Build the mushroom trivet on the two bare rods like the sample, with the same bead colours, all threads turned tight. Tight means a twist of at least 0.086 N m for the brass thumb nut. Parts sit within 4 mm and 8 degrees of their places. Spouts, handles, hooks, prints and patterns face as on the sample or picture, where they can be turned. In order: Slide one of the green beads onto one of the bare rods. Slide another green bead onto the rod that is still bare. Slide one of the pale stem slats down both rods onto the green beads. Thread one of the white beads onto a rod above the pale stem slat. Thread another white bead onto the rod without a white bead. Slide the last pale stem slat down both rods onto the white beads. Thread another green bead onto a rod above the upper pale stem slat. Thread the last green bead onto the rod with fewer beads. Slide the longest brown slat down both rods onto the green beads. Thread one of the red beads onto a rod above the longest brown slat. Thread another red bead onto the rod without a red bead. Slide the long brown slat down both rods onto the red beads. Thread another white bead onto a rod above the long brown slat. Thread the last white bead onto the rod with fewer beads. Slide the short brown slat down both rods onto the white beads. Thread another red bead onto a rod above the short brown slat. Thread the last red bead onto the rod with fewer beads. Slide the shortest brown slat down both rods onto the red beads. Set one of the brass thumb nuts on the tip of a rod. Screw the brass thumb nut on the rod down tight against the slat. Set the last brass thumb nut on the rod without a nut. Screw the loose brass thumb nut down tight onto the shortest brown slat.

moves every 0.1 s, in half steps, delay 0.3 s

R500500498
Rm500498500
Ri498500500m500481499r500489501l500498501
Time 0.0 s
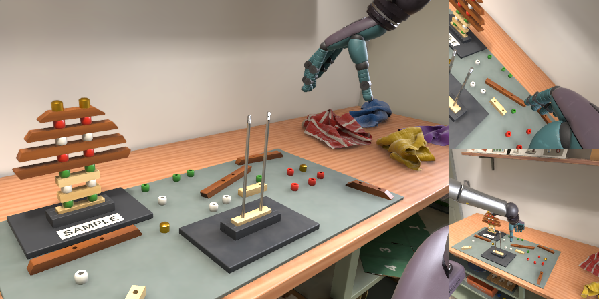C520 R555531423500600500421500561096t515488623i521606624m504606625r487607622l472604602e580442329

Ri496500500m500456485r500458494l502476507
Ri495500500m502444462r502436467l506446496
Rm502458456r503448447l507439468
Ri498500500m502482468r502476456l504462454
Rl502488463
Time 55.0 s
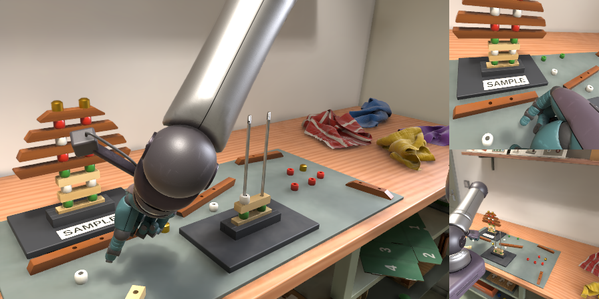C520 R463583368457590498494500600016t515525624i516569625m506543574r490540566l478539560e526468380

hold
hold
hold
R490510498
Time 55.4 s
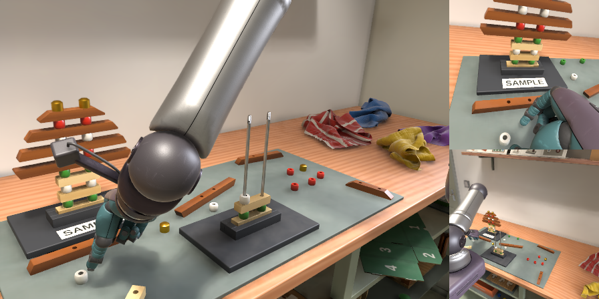C520 R458585367458591494484500599016t515525624i516569625m506543574r490540566l478539560e525470379

R480524496
R474536495
R476538496
R486534497
R494526499m500500501
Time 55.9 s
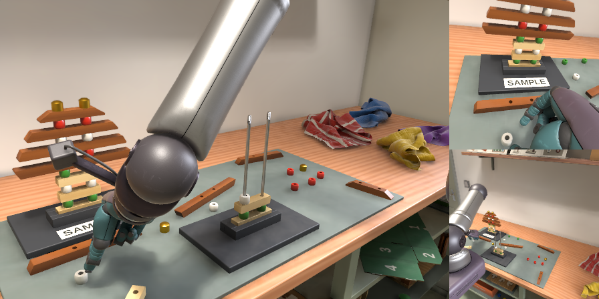C520 R456587367458591493484500599016t515525624i516569625m506543574r490540566l478539560e525471379

hold
hold
hold
hold
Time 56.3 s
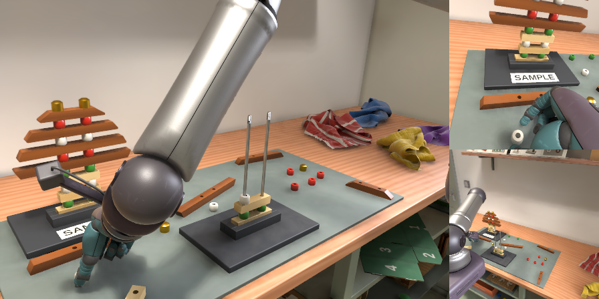C520 R453592367458591493484500599016t515525624i516569625m506543574r490540566l478539560e522477377

Rt500505500i500495500
hold
Ri500495500
Rt500504500i500495500
Rt500504500i500495500
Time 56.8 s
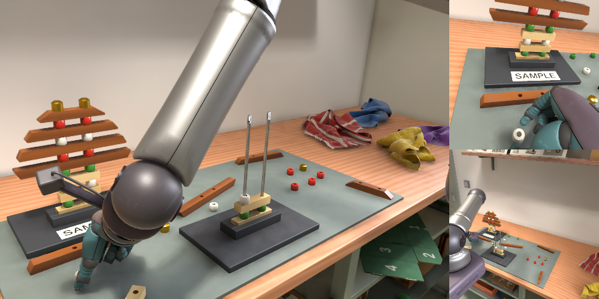C520 R453593367458591493484500599015t515526624i516569625m506543574r490540566l478539560e522478377

Ri500495500
Rt500501500i500498500
Rt500505498i501494498m500500499r500500499l501500499
Rt500509497i501490497m500500497r500500497l501500497
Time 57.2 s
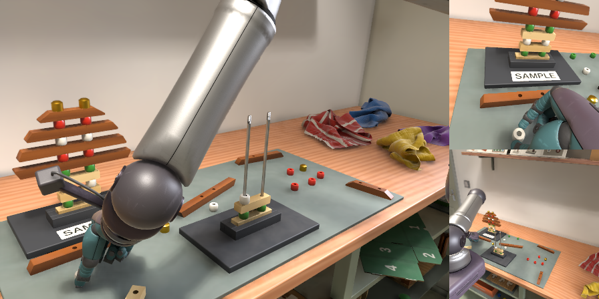C520 R453593367458591493484500599007t515531624i516562626m506543574r490540566l478539560e522478377

Rt500510497
Rt501511497m500500497r500500497l501500497
R506486499i502491497m500500497r500500497l501500497
R512472502m500500497
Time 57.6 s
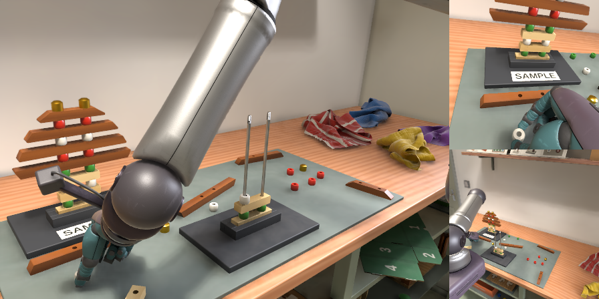C520 R453593367458591493484500599005t515532624i516560625m506543573r490540565l479539559e522478377

R523450506498496500500m500500497r500500497l500500498
R536430515498492500500m500500497r500500497l500500498
R552410526500486500500
R568400537500482500500m500500497r500501498l500501498e573396546
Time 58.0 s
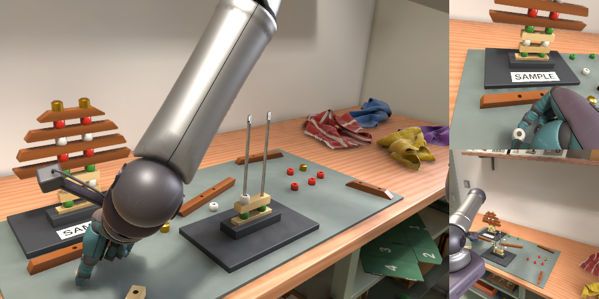C520 R453592367458591493484500599005t515532624i516560625m506544570r490540561l479539555e522476377

R581396548500480500500
R590398553500480500500m500500497r499501498
R593400558500478500500
R595404559500478500500m500501498r499501499l500501499
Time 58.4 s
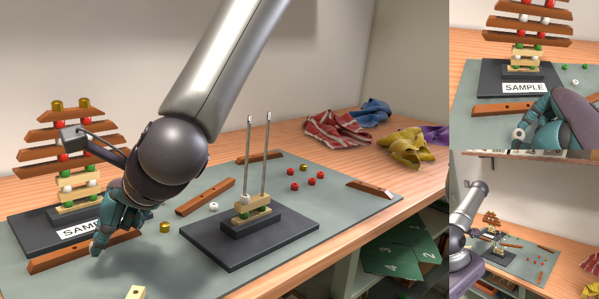C520 R460580370459591491478500598005t515532624i516560625m506544566r491540558l479539553e529464382

R594404560500478500500
R594404560500480500500
R594404560500480500500r500502499l500501499
R595404559500478500500
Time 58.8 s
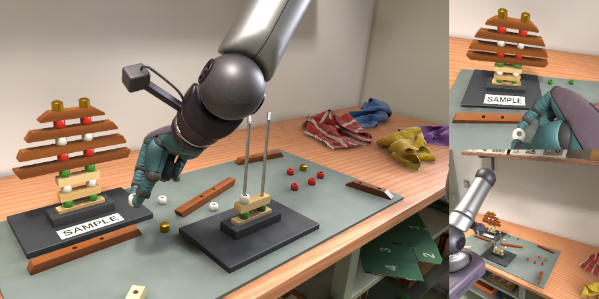C520 R473564379460591486467500594005t515532624i516560625m507544564r490541557l479540552e546446389

R595406559500478500500
R594408560500478500500
R598416561500480500500
R604428562500480498500
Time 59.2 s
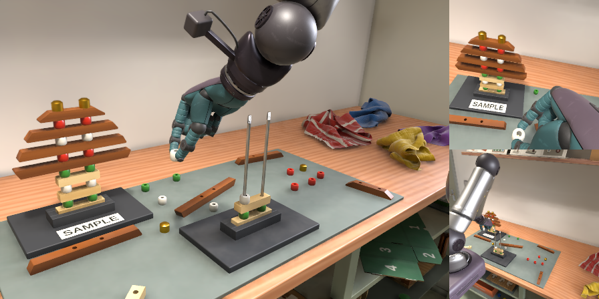C520 R488549388462590481457500590005t515532624i516560625m507545563r490543556l478542551e567429388

R610450565500480498500
R616474567500480498500
R607496561500484500500
R592508552500488500500
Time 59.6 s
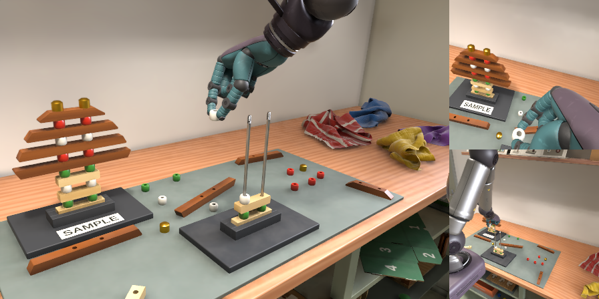C520 R503535398464590477447500585005t515532624i516560625m507545563r490543556l478542550e590418381

R563512534500492502500
hold
hold
R504500501
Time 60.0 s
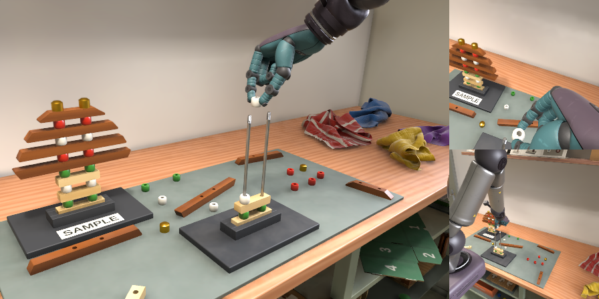C520 R519533407467591474439500579005t515532624i516560625m507545563r490543556l478542550e611420384

hold
hold
hold
hold
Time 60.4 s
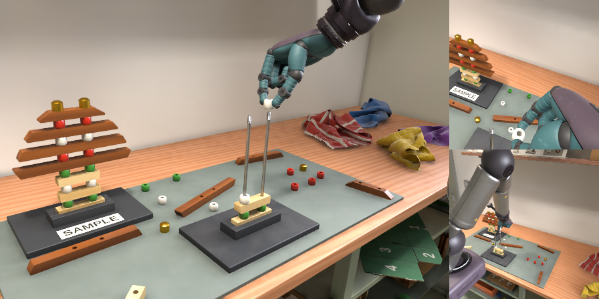C520 R523534409467590473437500578005t515532624i516560625m507545563r490543556l478542550e617423386

hold
R500500498
Rt502510497
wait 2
R502500498
R502504498
R504510499
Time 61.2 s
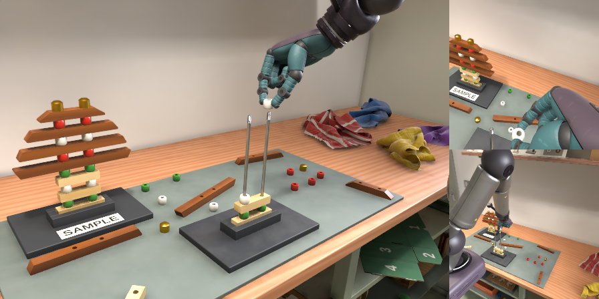C520 R523534409467590473437500578005t516532624i516560625m507545563r490543556l478542550e616423386

R504512499
R504514501
R502512500
R500512498
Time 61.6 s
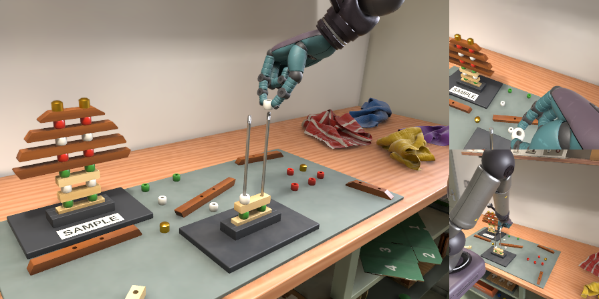C520 R523535409467590473437500578005t516532624i516560625m507545563r490543556l478542550e616423387

R500508498
R502504498500500498500
R502502498
hold
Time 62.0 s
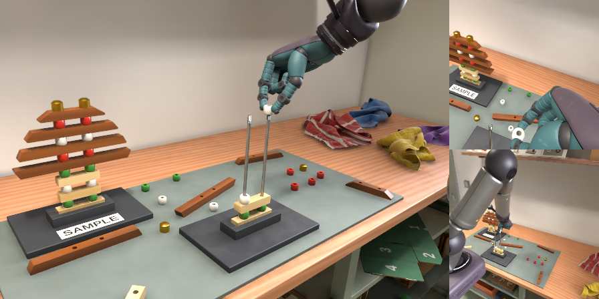C520 R524537410467590473437500578005t516532624i516560625m507545563r490543556l478542550e616425389

hold
hold
R502526498
R502556498
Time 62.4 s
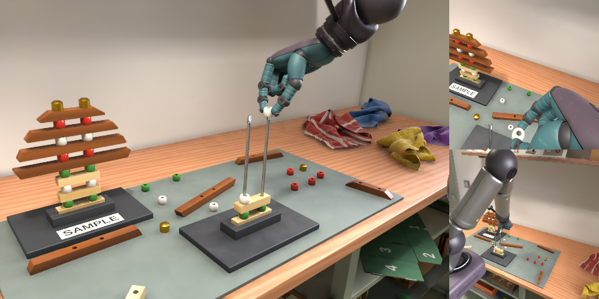C520 R524538410468591473437501578005t516532624i516560625m507545563r490543556l478542550e616425389

R500594498
R500620500
R502636498
R502640498
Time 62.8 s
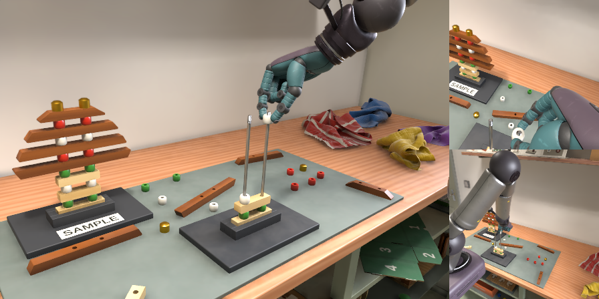C520 R524542410468591473437501578005t516532624i516560625m507545563r490543556l478542550e615427393

R503626496
R503604496t500509498i501490497
R503574496
R503548496
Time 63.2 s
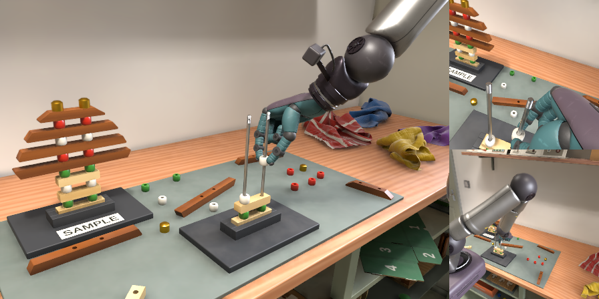C520 R524563410468591473437501578005t516532624i516560625m507545563r490543556l478542550e613444410

R500526498
hold
hold
hold
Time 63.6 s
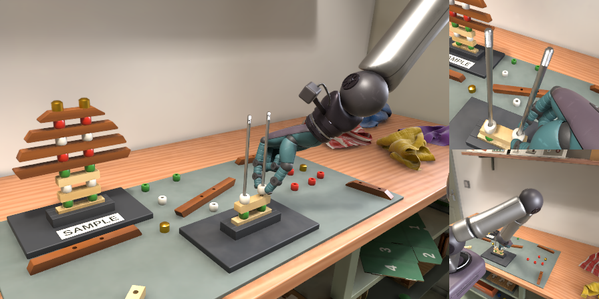C520 R524575410468591473437501578005t516532624i516560625m507545563r490543556l478542550e611459419

hold
R502498498t500505499i501495499
R502496498502500502500t500501500i500500501
R504496499t500498500i500502500
R504496499t500496500i499504499
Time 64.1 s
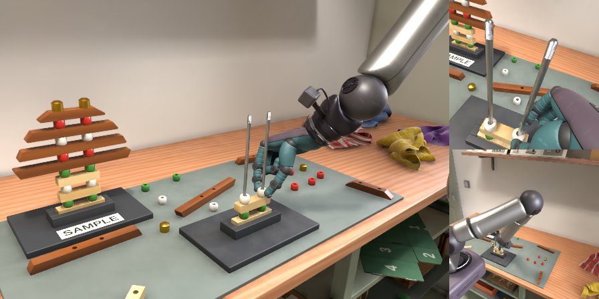C520 R524576410468591473437501578005t516532624i516560625m507545563r490543556l478542550e611461419

R506494501t500492500i500507499m500500502r500499502l500499501
R508490501t499494500i499507500m500497504r500497503l501498505
R516476503t499497500m500499507r500499505l500499504
R523460506m500500506r500499503l501499506
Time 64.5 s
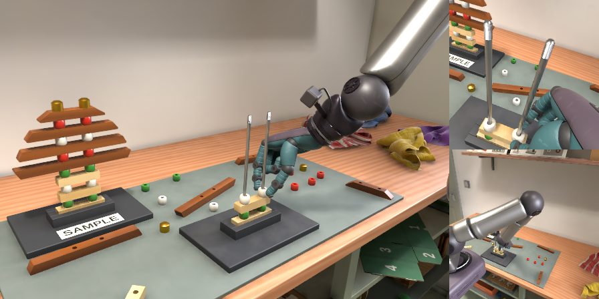C520 R524576410467591474437500578010t516529625i516563625m507545563r490543556l478542551e612461419

R526432511500496500500m500501506r500501505
R526408513500492500500i500499500m500500505r500499505l501499504
R516384513500486500500m500500502r500499505
R504372509500482500500m500500502
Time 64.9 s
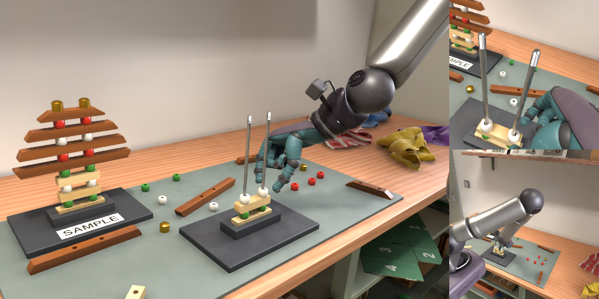C520 R526572411467591474437500578017t515525625i515569626m507543570r490541561l478540556e614458418

R486372499500480500500
R468382484500480500500
R448398462500478500500
R430412442500478500500
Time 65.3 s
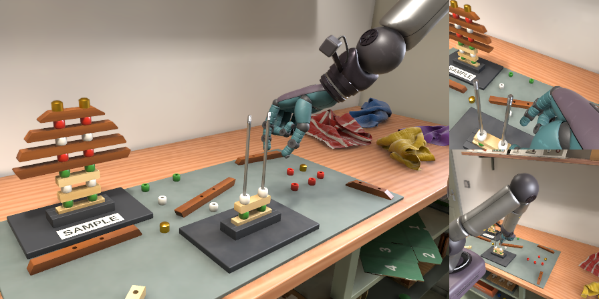C520 R529554413469591472432499573016t515525625i515569626m507543574r490540566l479539559e621443407

R415430423500478500500
R405446411498478500500
R402462404498478500500
R401474400500476502500
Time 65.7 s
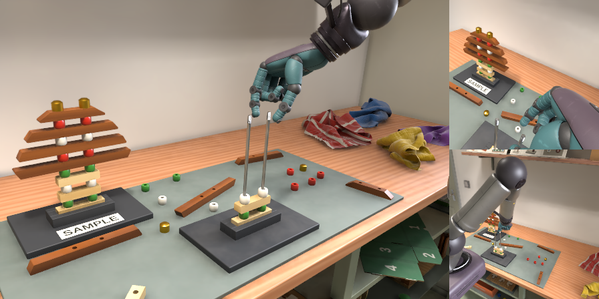C520 R520538407473591468424499565016t515525625i515569626m507543574r490540566l479539559e619431396

R401486400500476502500
R401500398500476502500
R403520400500478500500
R408542405500478500500
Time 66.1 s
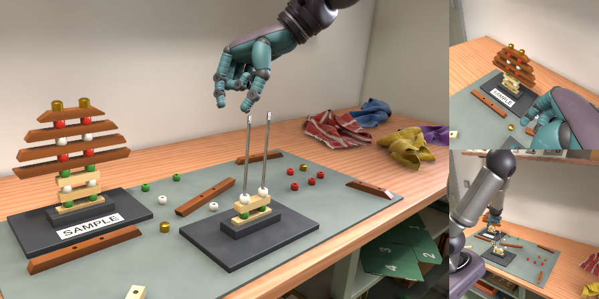C520 R505532392477591465416500555016t515525625i515569626m507543574r490540566l479539559e606425392

R416568415500478500500
R427590425500478502500
R440608440500478502500
R452620450500478502500
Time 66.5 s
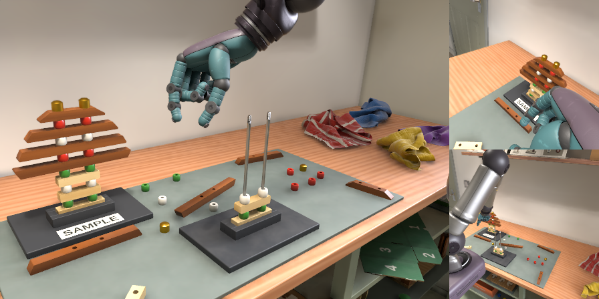C520 R489536377482591462410500544016t515525625i515569626m507543574r490540566l479539559e588426392

R462628462502476500500
R471634470502476500500
R478638478500478500500
R485636483500478500500
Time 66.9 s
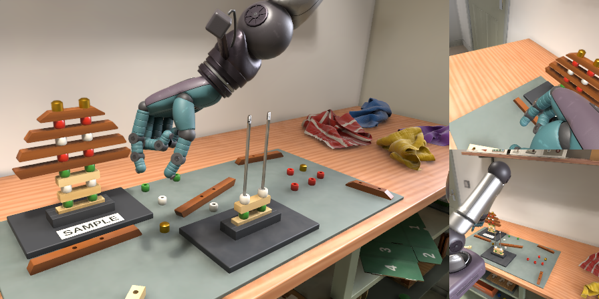C520 R479553367486590459405500532016t515525625i515569626m507543574r490540566l479539559e570438399

R490620488500482502500
R495598493500484502500
R499562496
R500532498
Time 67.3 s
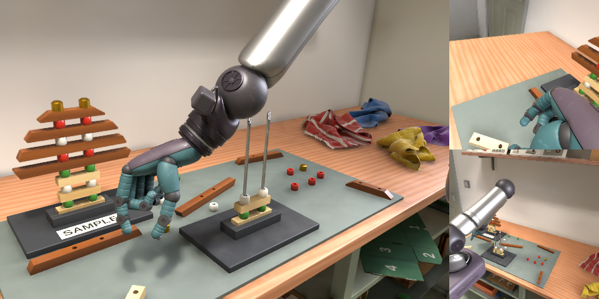C520 R475574364492590458402500519016t515525625i515569626m507543574r490540566l479539559e559459409

R502510500502498500500
hold
hold
hold
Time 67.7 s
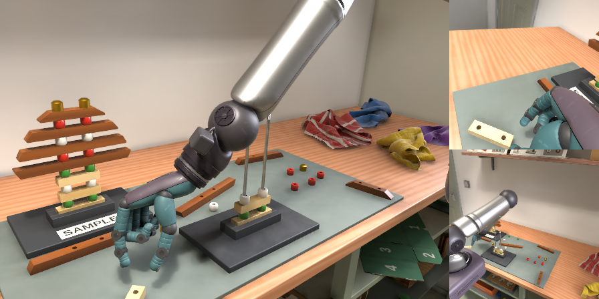C520 R475585363494590457401500514016t515525625i515569626m507543574r490540566l479539559e557473413

hold
hold
R502496500
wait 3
R501512484
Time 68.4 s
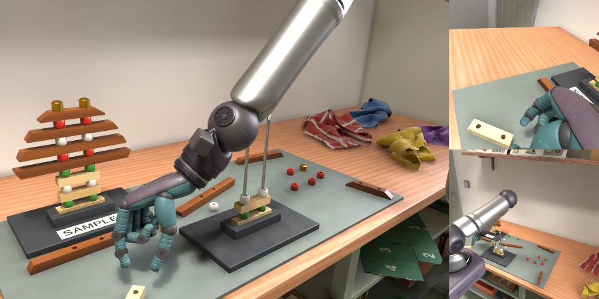C520 R475585363494591458401500514016t515525625i515569626m507543574r490540566l479539559e556473413

R497526471
R497538463
R498542467
R500536478
R502526488
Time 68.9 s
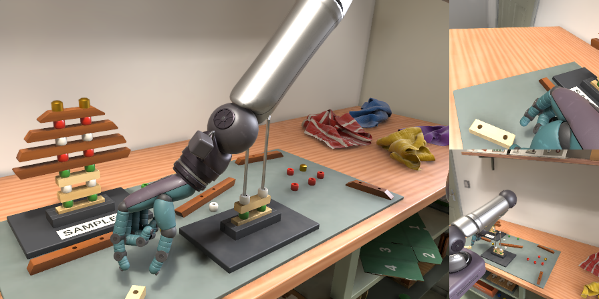C520 R475586362494591458401500514016t515525625i515569626m507543574r490540566l479539559e555474412

R503514494
R502506498
hold
hold
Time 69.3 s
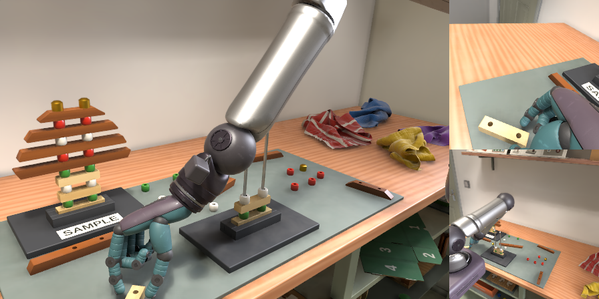C520 R474592357494591458401500514016t515525625i515569626m507543574r490540566l479539559e551479411

hold
Rt500506500i500494500
hold
Rt500506500i501494500
Rt500505500i501493500
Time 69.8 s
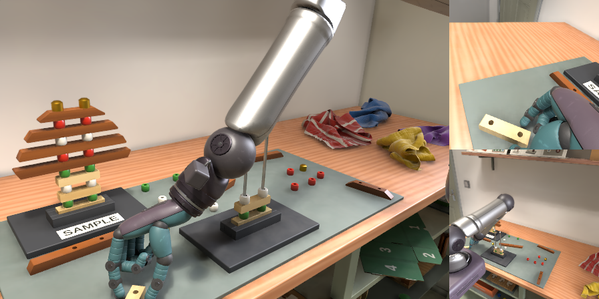C520 R474593357494591458401500514016t515525625i515569626m507543574r490540566l479539559e550480411

Rt500505500i501494500
Rt500503499i500496499
Rt500509497i501491497m500500498r500500498l500500499
Rt501515495i502486494m500500497r500500497l500500497
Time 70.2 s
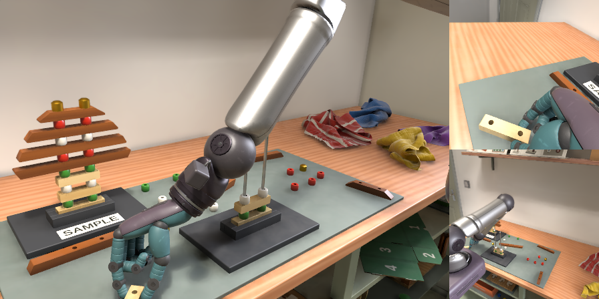C520 R474593357494591458401500514007t515531625i516562626m507543574r490540566l479539559e550480411

R502496498t501516494i502485494m500500497l501500497
R504484503t502517495i503484495m500500497r500500497
R505468507500502500500m500500497r500500497l501501498
R511444516500508500500i503484495m500500497l501500498
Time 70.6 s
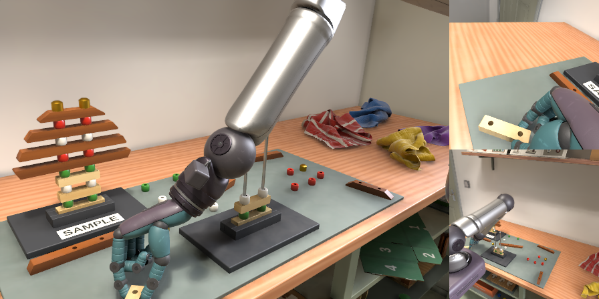C520 R474593357494591458401500514005t515532624i516560625m507543572r490540564l478539557e550480411

R518420524500516500500m500500497r500500497l500500498e529420495
R532398537500524500500m500500497l500500498e547394490
R546384549500528500500
R560378562500532500500m500500497r500501498l500501498
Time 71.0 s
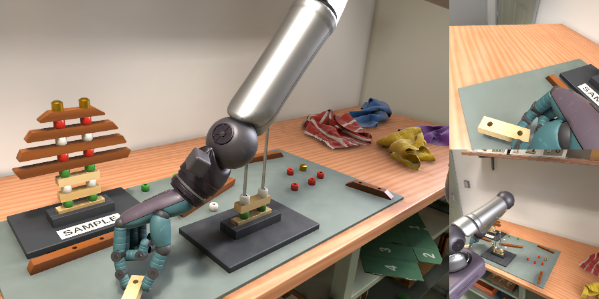C520 R474588359493591458401500516005t515533624i517561626m507543569r490540561l479540555e552476411

R569380568500532500500
R574384571498534500500
R578388574498534500500m500501498r500501498l500501499
R582392574500534500500
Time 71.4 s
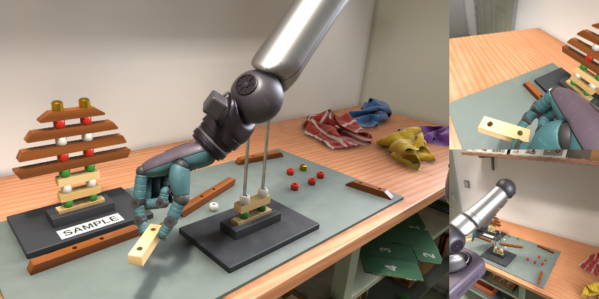C520 R481570367487591460405500531005t515533624i517561626m507544565r490540558l479540553e560458409

R583394577500534500500
R583396577500534500500t502515495r499502499
R583398577500534500500
R586404581500532498500
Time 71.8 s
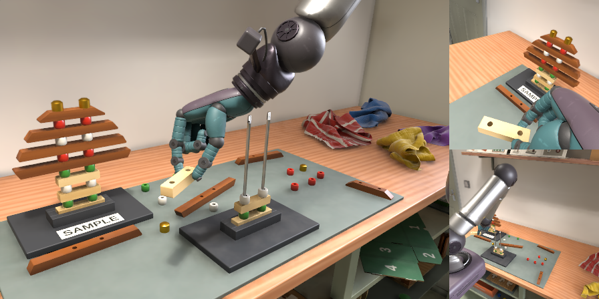C520 R492553379479590463412500548005t515533624i517561626m507544563r490541556l478541551e578440404

R590414584500532498500
R595438589500532500500
R596466587498530500500
R585496579498526500500
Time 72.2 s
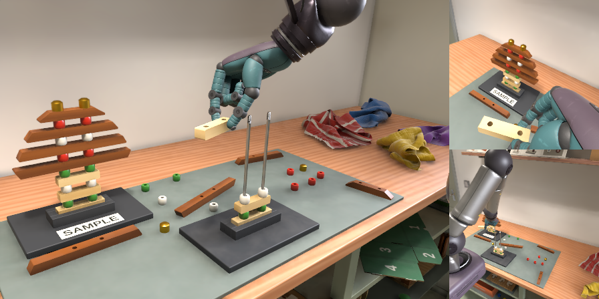C520 R505537392473591468423500564005t515533624i517561626m507545563r490543556l478542551e597425392

R569514564500520500500
R545518541
R525512521
hold
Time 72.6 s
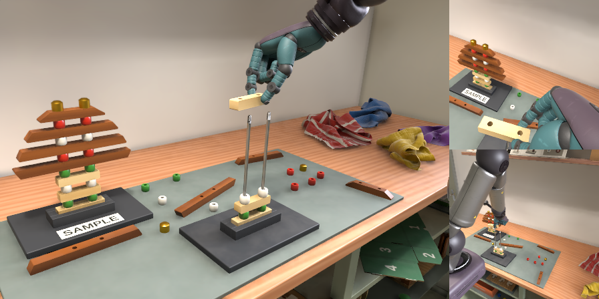C520 R519531405468590472434500575005t515533624i517561626m507545563r490543556l478542551e612421384

hold
R502500498
hold
Rt503515495
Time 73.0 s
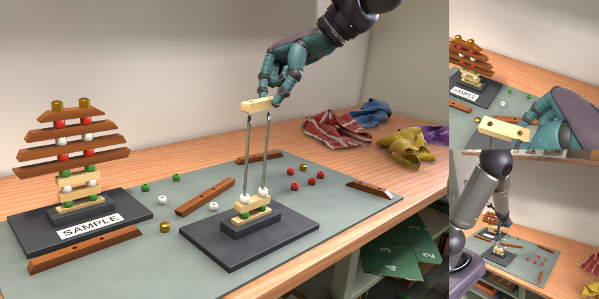C520 R523533409467591473437500578005t515533624i517561626m507545563r490543556l478542551e616423385

hold
R501500496
hold
hold
hold
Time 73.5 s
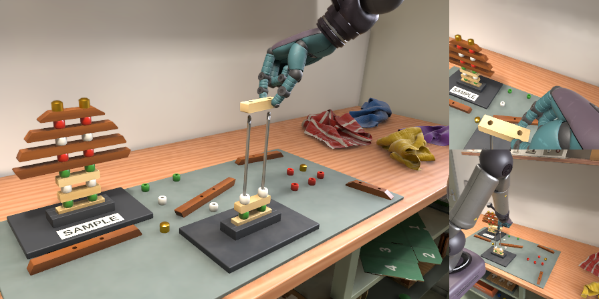C520 R523534409467591473437500578005t516532624i517561626m507545563r490543556l478542551e616423385

hold
R502502500498500502500
R504506501497502504500
R504512501495504505500
R504514501
R502514500497504504500
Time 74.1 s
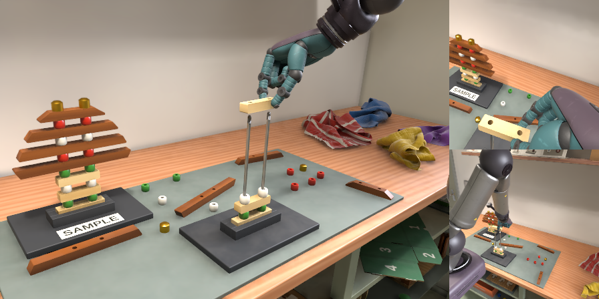C520 R523534409467591473437500578005t517532624i517561626m507545563r490543556l478542551e616423386

R502512500
R502512498
R502510498
hold
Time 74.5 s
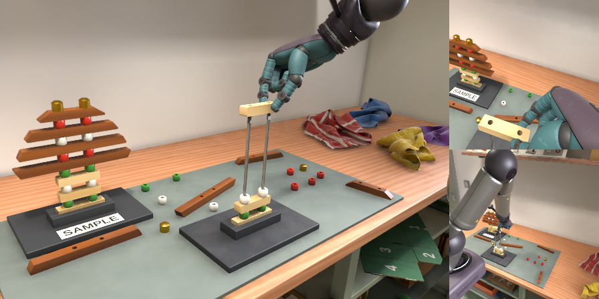C520 R523536409464589472438500579005t517532624i517561626m507545563r490543556l478542551e618425389

hold
R500500498
hold
hold
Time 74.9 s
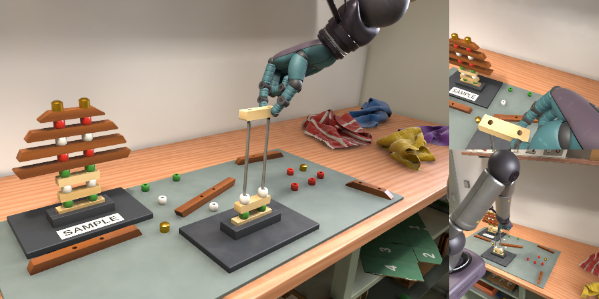C520 R524538410464589472439500579005t517532624i517561626m507545563r490543556l478542551e618427391

R502524498
R502552498
R502586498
R500608500
R502624498
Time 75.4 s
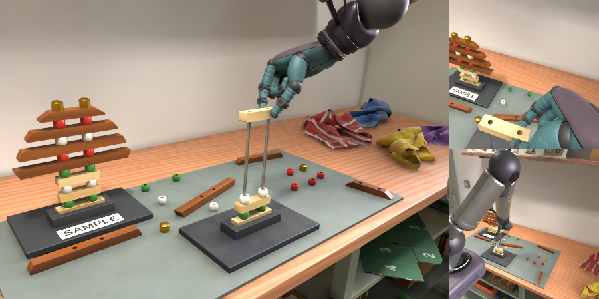C520 R524539409464589472439500579005t517532624i517561626m507545563r490543556l478542551e617427391

R502628498
R503616496
R503594496e490598563
R503566496
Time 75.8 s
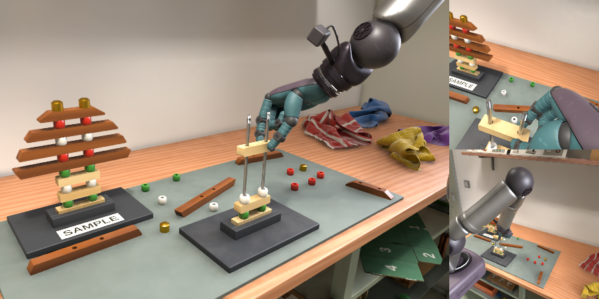C520 R523556410464589472439500579005t517532624i517561626m507545563r490543556l478542551e615439405

R502544498i502483493
R500524498
hold
hold
